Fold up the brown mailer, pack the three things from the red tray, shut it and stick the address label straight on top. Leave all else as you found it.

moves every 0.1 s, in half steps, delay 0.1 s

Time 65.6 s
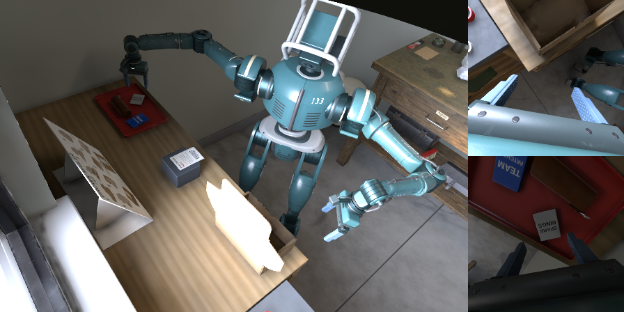C547 R411758580501600499400501510076e484700593 L601741397465593504511500599100e684708428

hold
hold
R500500498
R498520488
R499560474500498500500
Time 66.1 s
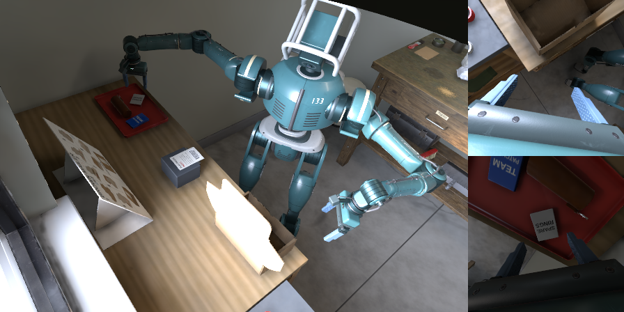C547 R411760579500600500400500510076e484700593 L601741397464593504511500599100e684708428

R498580470500496500500
R500572484
R499550496e497520494
R500534500
R500520500
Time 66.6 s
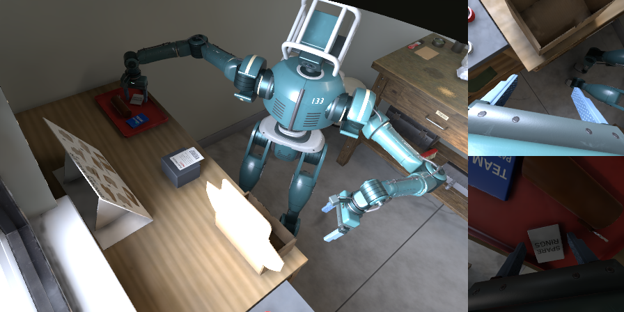C547 R410776575500600500400500508076e482705591 L601741397464593504511500599100e684708428

hold
hold
R500500500500500500460
R500500500500500500460
R500500500500500500460
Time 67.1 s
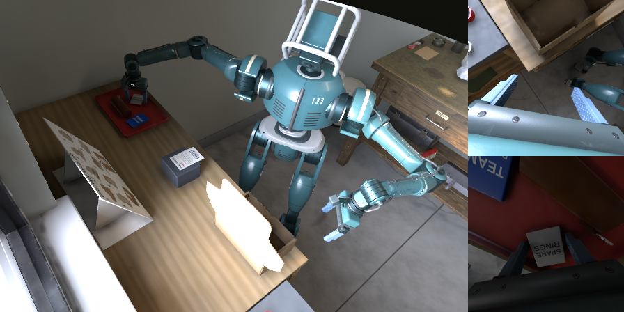C547 R410777575500600500400500508061e482705591 L601741397465593504511500599100e684708428

R500500500500500500460
R500500500500500500490
R500500500500500500490
R500500500500500500490
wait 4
R500488500
R500468500
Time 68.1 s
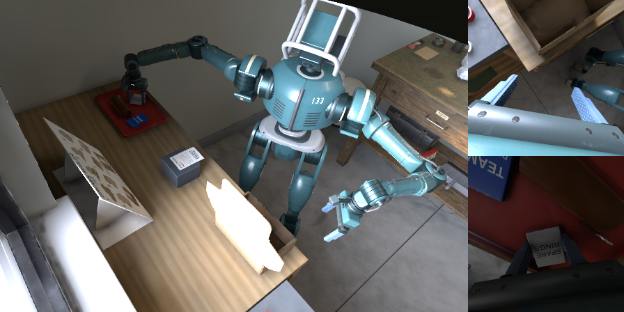C547 R410776575500600500400500508054e482705591 L601741397465593504511500599100e684708428

R502426498
R507388493
R527380474500494500500
R550398451500486500500e527480523
R569434425500482500500
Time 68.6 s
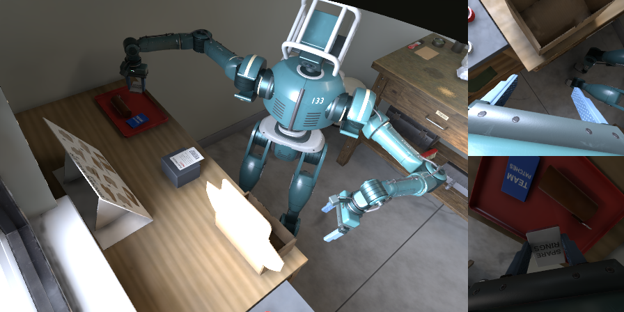C547 R417749568499600500400499502054e487698595 L601741397465593504511500599100e684708428

R581464407500482498500
R590484396500480498500
R593494391500480498500e507504505
R595498389498480498500e496508497
R593500387498480498500e482506488
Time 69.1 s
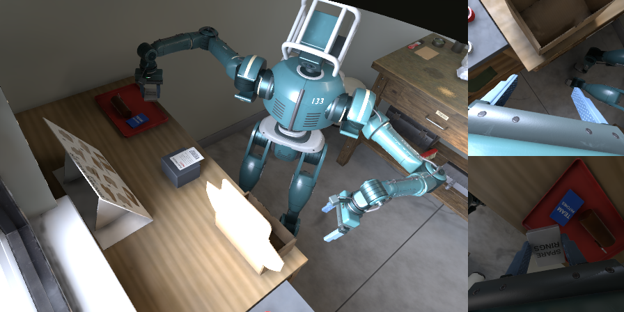C547 R438746544499600501401499487054e491698598 L601741397465593504511500599100e684708428

R588498384500480498500e465502476
R586498380500480498500e447500462
R579498377498480498500e432498444
R575500374498478498500e422498425
R570498368500478498500e413498402
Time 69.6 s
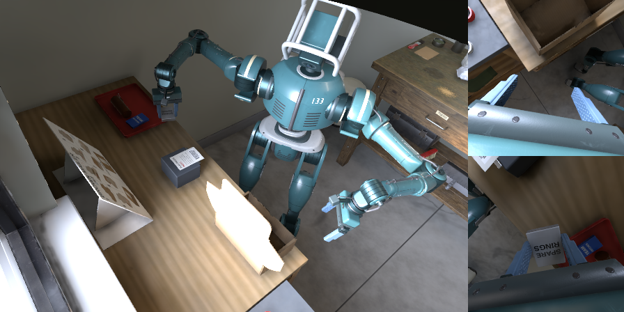C547 R459745513499600500405499469054e476698586 L601741397465593504511500599100e684708428

R568498366500480498500e412500382
R572498372498480498500
R580498381498480498500
R593498391500480498500
R602498398500480500500
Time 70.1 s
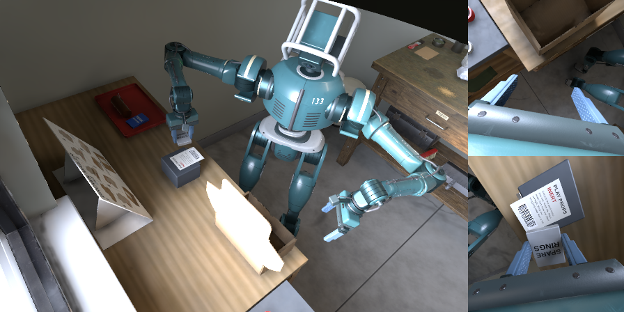C547 R479745481500600501412500452054e457698553 L601741397465593504511500599100e684708428

R611496407498480500500
R616496413498480498500e495494347 Le500500500
R616498411500480498500e512492341
R609496405500482500500e528494341
R602498400498488500500e544496351
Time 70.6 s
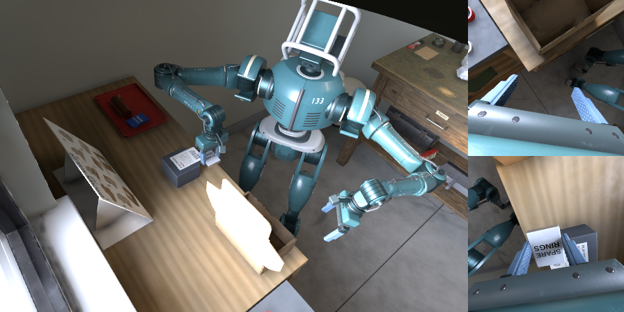C547 R511744455500600501423500437054e458697512 L601741397465593504511500599100e684708428

R596498395498494498500e559492361
R591498390
R587498388
R583502391498500500500
R578514397
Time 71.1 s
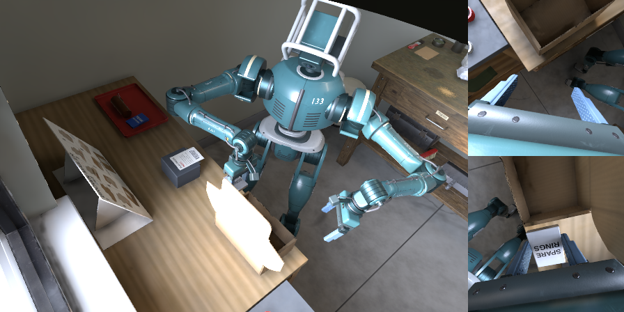C547 R532744429500600501424501435054e476696479 L601741397465593504511500599100e684708428

R555548422
R526586452
R505620477e517554490
R497630490e506556501
R496604499
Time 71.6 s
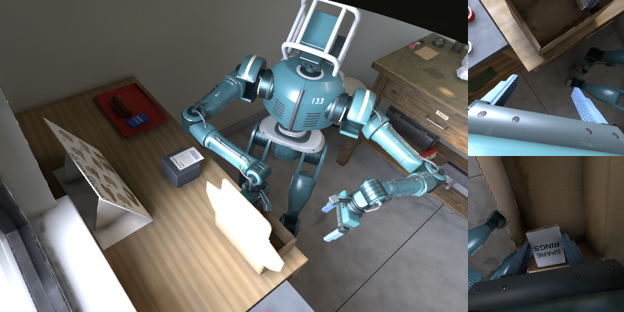C547 R540769418500600501424501435054e487706470 L601741397465593504511500599100e684708428

R496566501
R496536501
R498524500500500500510
R498512500500500500508
hold
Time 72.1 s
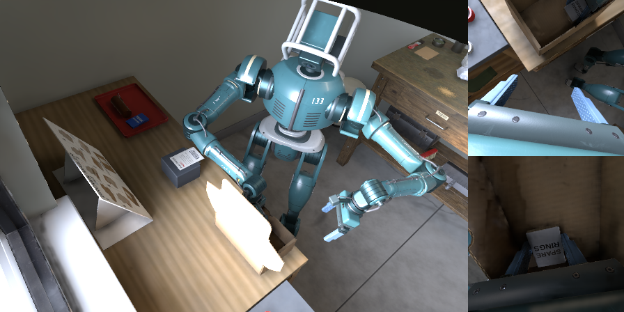C547 R540776418500600500424500435054e487712471 L601741397465593504511500599100e684708428

hold
hold
hold
hold
hold
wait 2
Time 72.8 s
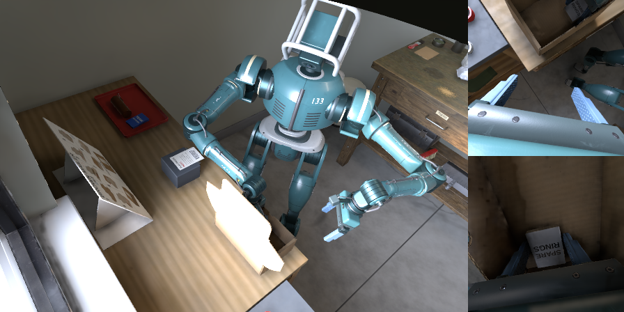C547 R540777418500600500424500435062e487712471 L601741397465593504511500599100e684708428

R500480500
R500456500
R500430498
R500410498
R504388499e499442494
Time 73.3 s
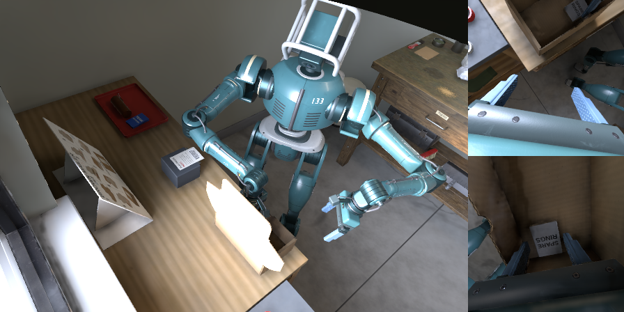C547 R540761418500600500424500435062e486706470 L601741397465593504511500599100e684708428

R503378506e496436497
R484400532e474448519
R458436564
R431470591
R417490605
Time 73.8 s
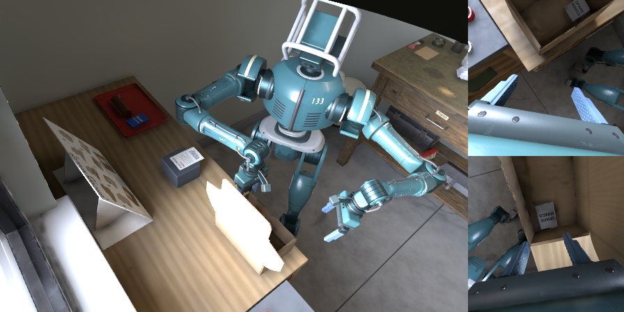C547 R530742432500600499424500435062e476695479 L601741397464593504511500599100e684708428

R402506603
R393514594e423508625
R384518585e434508633
R381520582502500500503e447508642
R386516587
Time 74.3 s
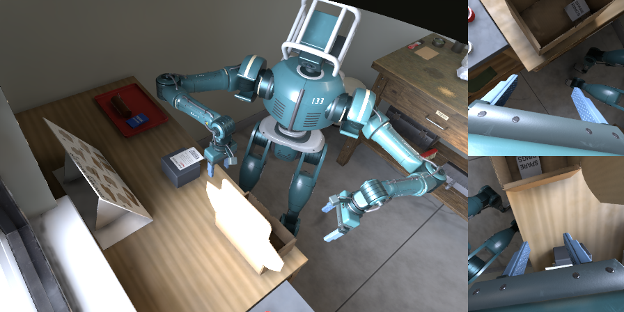C547 R505745453500600499424500435062e457697512 L601741397464593504511500599100e684708428

R391512595502502502500
R396506600
R396504600
R396504600
R396504600
